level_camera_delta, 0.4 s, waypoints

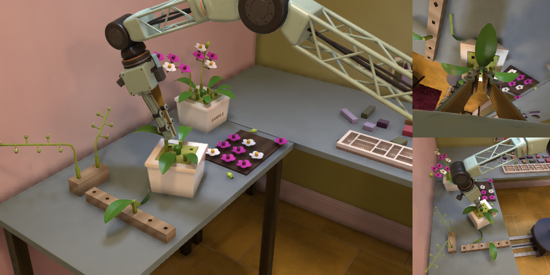R -114 736 1361, 36 93 -8, 23 0 97, 9. Camera 921, 0 49 87, 100 -1 0

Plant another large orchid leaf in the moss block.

R500532500500501501491
